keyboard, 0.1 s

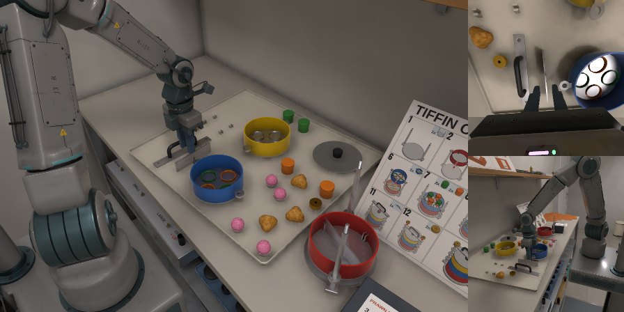R -159 596 763, -1 100 -1, 69 0 -73, 24. Base. Camera 668, -3 64 77, 100 5 0

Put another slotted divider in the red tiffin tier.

> f7
